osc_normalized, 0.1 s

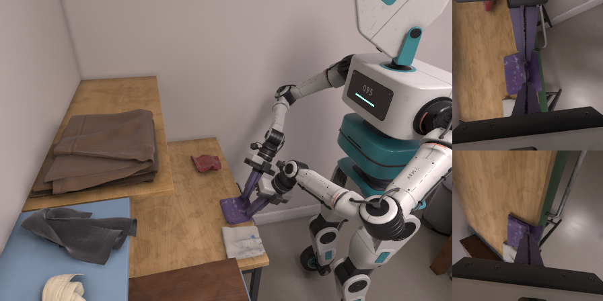R 497 -66 791, 50 38 -78, -83 -4 -56, 3. L 500 19 790, 47 -22 -86, -88 -5 -47, 3. Base. Camera 764 756 1575, -18 -81 -55, -98 20 3

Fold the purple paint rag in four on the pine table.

[-0.004, 0.000, 0.002, 0.000, 0.000, 0.000, 0.75, -0.011, -0.003, 0.001, 0.000, 0.000, 0.000, 0.75, 0.000, 0.000, 0.000]
